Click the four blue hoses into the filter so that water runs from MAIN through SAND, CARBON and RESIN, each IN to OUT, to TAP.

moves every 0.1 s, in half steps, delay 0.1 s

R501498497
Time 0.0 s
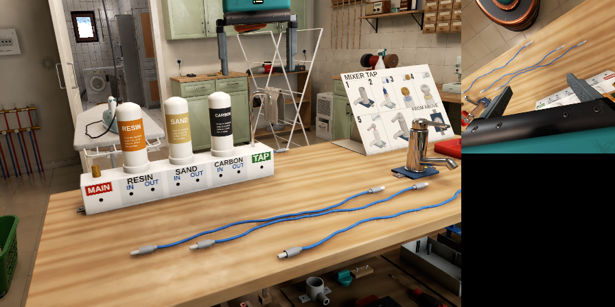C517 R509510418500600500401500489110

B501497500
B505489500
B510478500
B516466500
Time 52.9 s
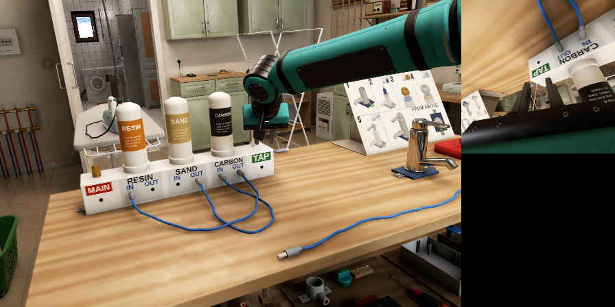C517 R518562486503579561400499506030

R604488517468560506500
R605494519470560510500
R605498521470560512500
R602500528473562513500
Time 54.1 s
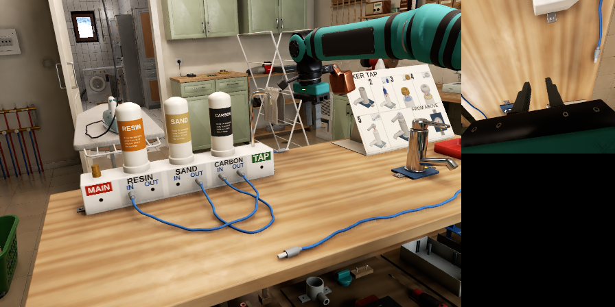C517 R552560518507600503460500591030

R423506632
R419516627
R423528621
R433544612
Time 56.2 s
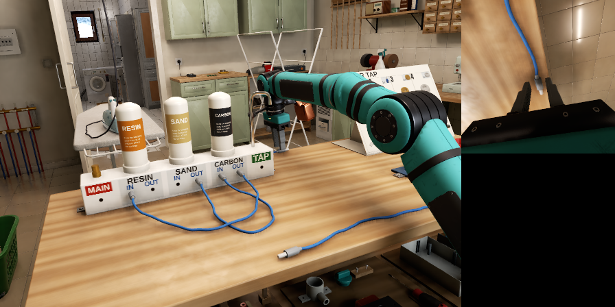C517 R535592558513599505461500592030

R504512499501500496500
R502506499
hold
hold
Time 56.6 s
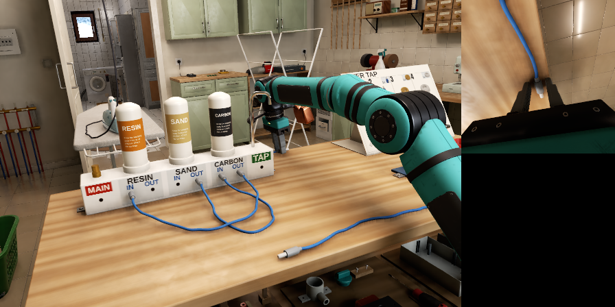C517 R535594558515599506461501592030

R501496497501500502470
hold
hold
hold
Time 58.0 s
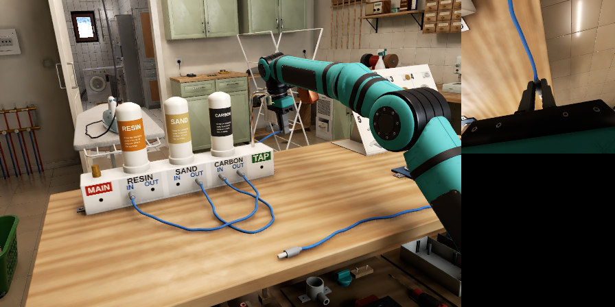C517 R543570555516598507461500592013

R609390427505498490500
R605396414503496491500
R598398406503488491500
R592398401504480492500
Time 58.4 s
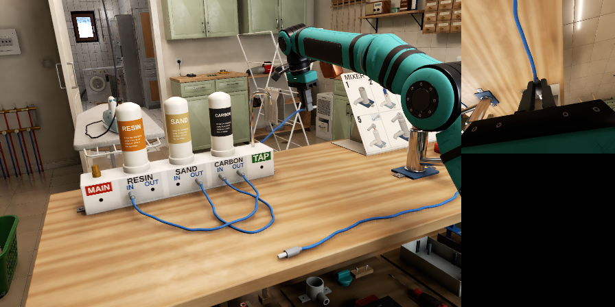C517 R562550542521597510459500591013

R588400396504470492500
R587400392504464492500
R585402391504458492500
R582402390506454494500
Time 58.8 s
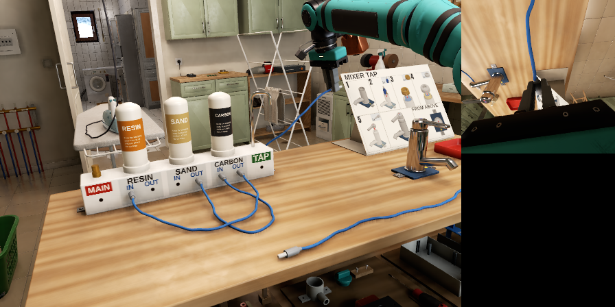C517 R578533524523596516443500582013

R580404388506450494500
R578404389505448496500
R575406388505448496500
R570406385503448497500
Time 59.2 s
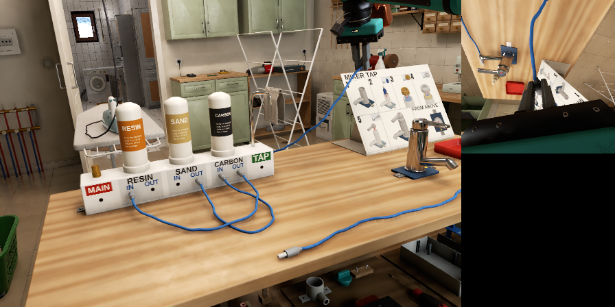C517 R592516505520594526420500560013

R558410374503452497500
R539416366504458499500
R499436360502464499500
R456460363500470500500
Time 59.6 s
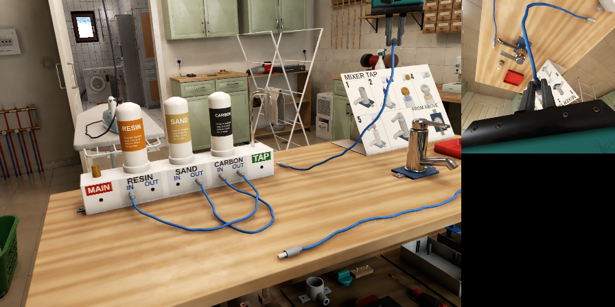C517 R602501482512593534406500535013

R410496382498474501500
R378524407498476501500
R357546433496476501500
R349558450496476501500
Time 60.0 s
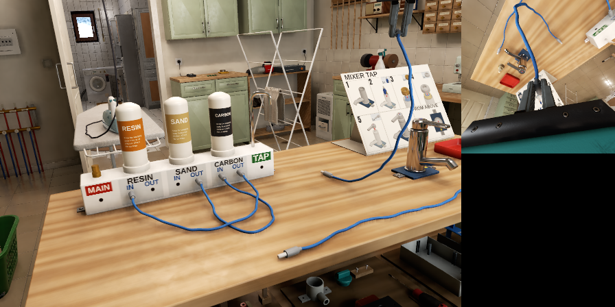C517 R586500462507593535402501519013

R346564459495476504500
R345566463495476504500
R346566465492478502500
R347568467492478502500
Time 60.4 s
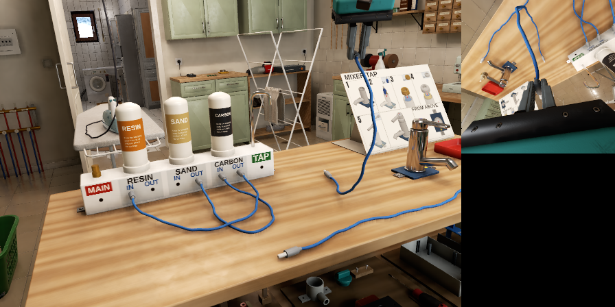C517 R559511455502594534400501504013

R347568467492478502500
R346568465492478502500
R347568467492480501500
R347568467492482501500
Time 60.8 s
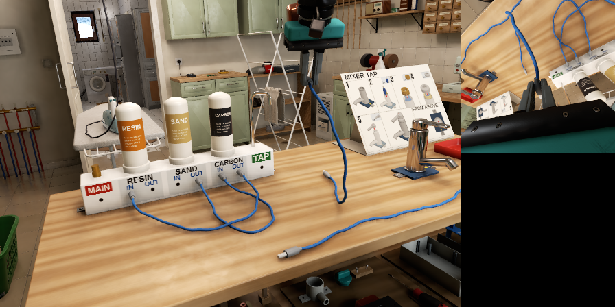C517 R532524449498596530401501490013

R347568467492482501500
R346568465492482501500
R346568465492482501500
R347566467492484501500
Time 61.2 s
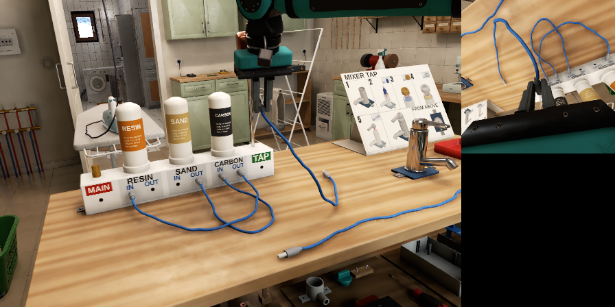C517 R508534443496597525402501480013

R349566467494486500500
R349566467494488500500
R348568465494488500500
R349568467494490500500
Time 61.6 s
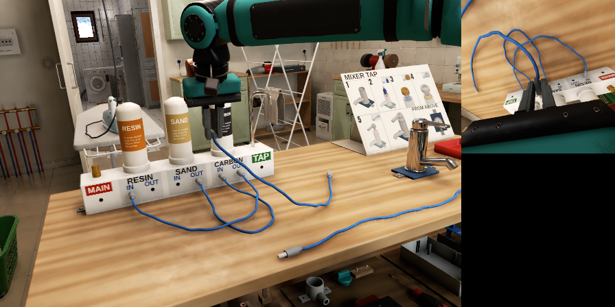C517 R478548437495598520405501469013

R349570469494490500500
R350570470494492502500
R349572473496494501500
R351574474496496501500
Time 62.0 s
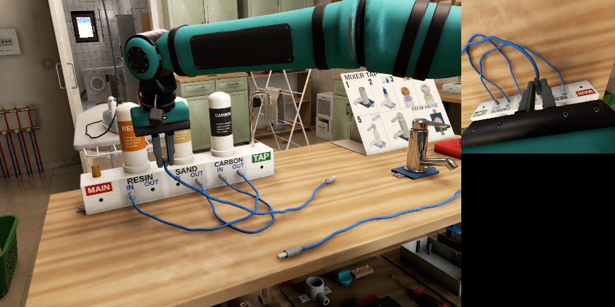C517 R454559432494598517407501464013

R355580481
R363584491498498501500
R393588520
R422586544
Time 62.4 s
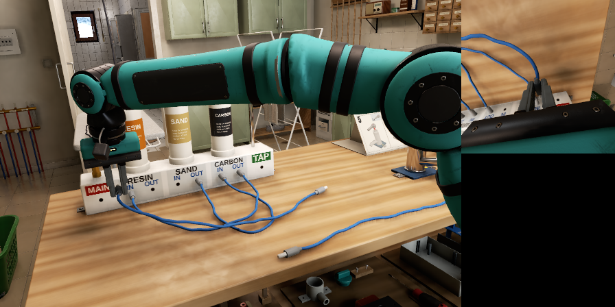C517 R428573428494599515407500462013

R452566566
R466542570
R477518558
R484506543
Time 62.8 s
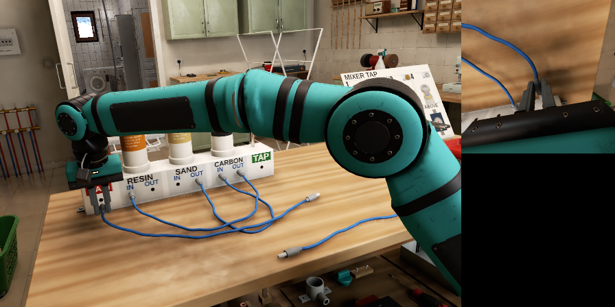C517 R415587439494599515408500462013

R493498523
R497496509
hold
hold
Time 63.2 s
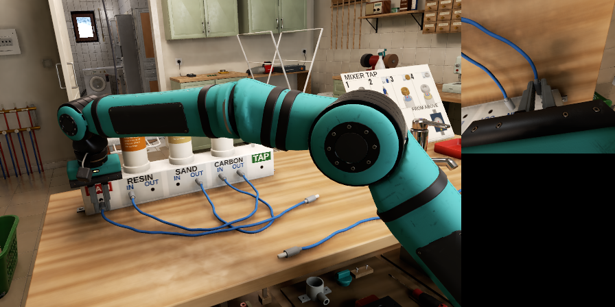C517 R414587444494599515408500462013

R502496499
hold
hold
hold
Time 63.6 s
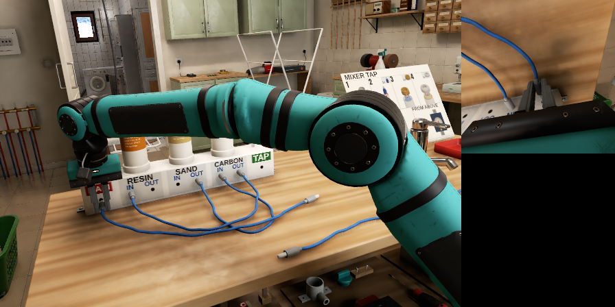C517 R414587444494599515408500462013

hold
hold
hold
hold
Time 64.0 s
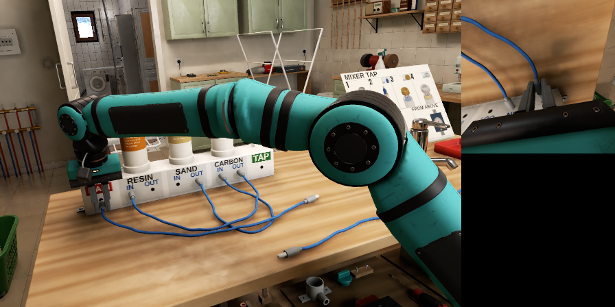C517 R414587444494599515408500462013

hold
R497498505500498500500
R494498513
R493498517
R493498519
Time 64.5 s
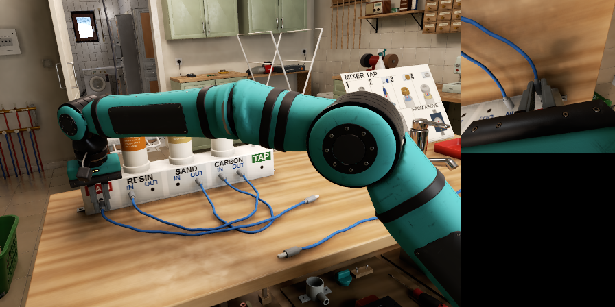C517 R413587445494599515408500461013

R495496518
R494494521
R492496521
R492498521
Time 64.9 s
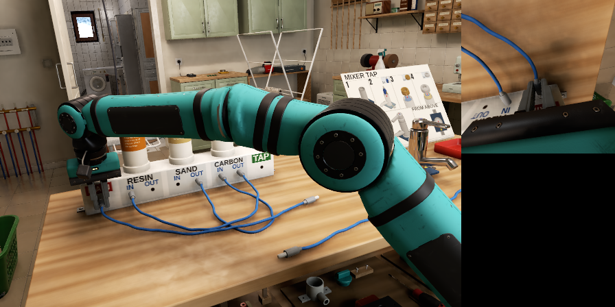C517 R412587448494599514408500461013

R493498519
R493498519
R493500517
R495500512
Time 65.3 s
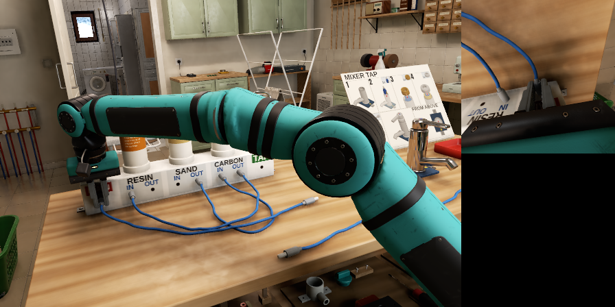C517 R411587451495599514408500461013

R498498507
R499498503
R502498499
R501498497
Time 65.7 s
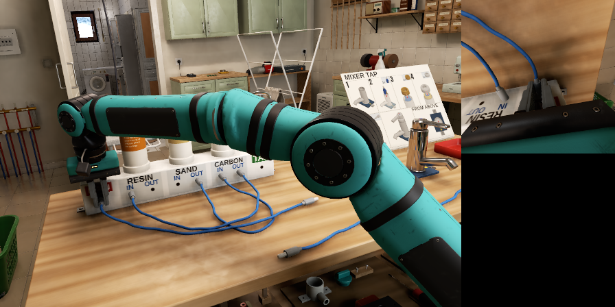C517 R410587451495599514408500461013

hold
hold
hold
hold
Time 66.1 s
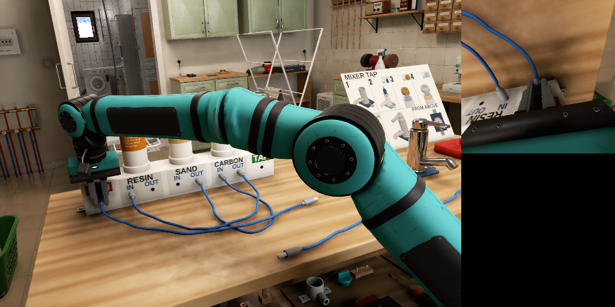C517 R410587451494599515408500461013

R502498499500500500517
hold
hold
hold
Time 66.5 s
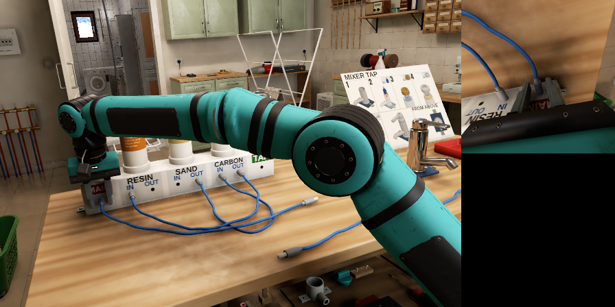C517 R410588451494599514408500461030

R503494497
R503486497
R504474494
R507446489
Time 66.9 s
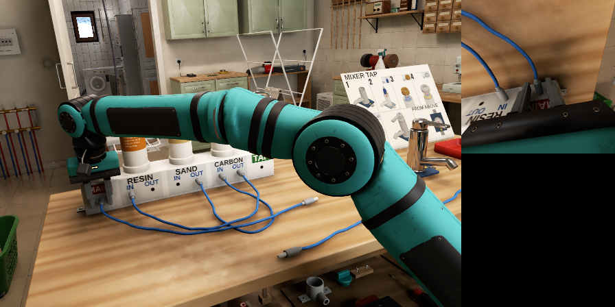C517 R410587451494599514408500461030

R511414482
R521386474
R536370468
R557374461
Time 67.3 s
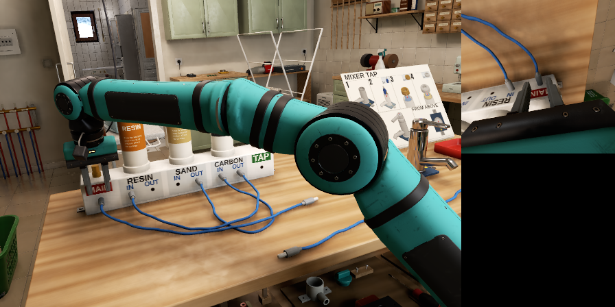C517 R412575448494599515408500461030

R578386454
R599406447
R616428444
R628450442
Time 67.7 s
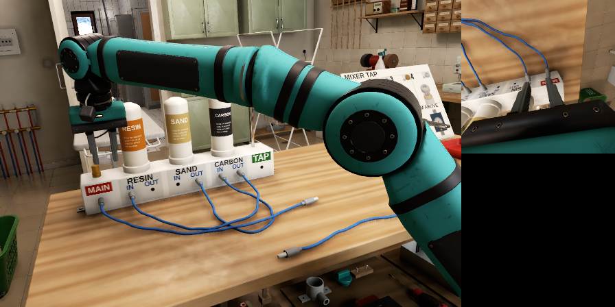C517 R424554441494599515408500461030

R635470442
R638484445
R641492448
R643496456
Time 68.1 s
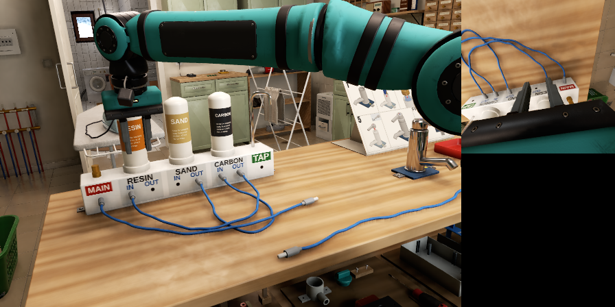C517 R450548430494599515408500461030

R646496464
R648496476502502499500
R648496490503506501500
R640496505507518502500
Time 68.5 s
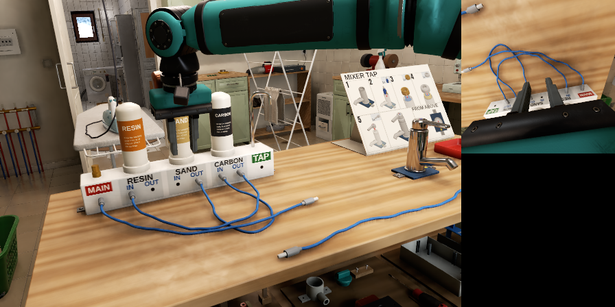C517 R476548425494599515408500462030

R625496517514536504500
R608496528518552503500
R596496537520560502500
R590498545519562500500
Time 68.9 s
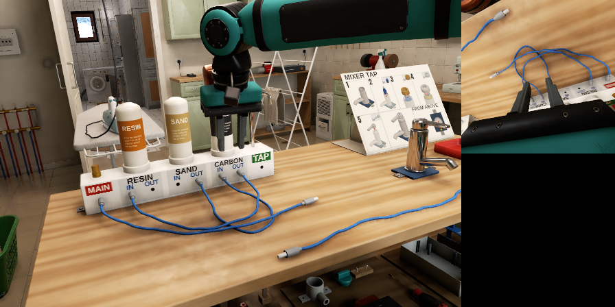C517 R498548428496597524401500483030

R584500547518562498500
R580506548522560495500
R576514547525560494500
R571524544529558491500
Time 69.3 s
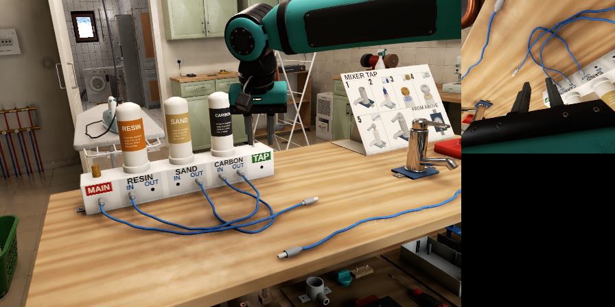C517 R512549436505594533401500517030

R565534540530556488500
R555546535532554481500
R546554527533552479500
R538560521532552475500
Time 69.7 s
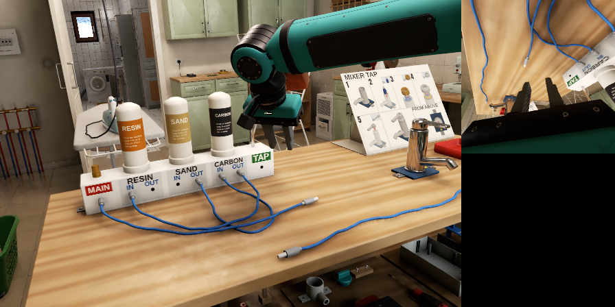C517 R524555443525586544413500549030

R533562517529550474500
R525566513525548473500
R517566507521546474500
R512566505517538480500
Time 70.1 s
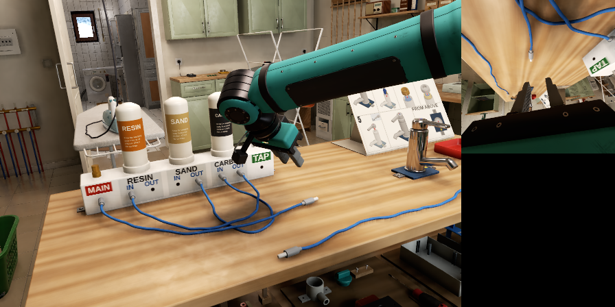C517 R530568447554571546435500576030

R509566503510530484500
R509560501505518490500
R507548502
R504530501
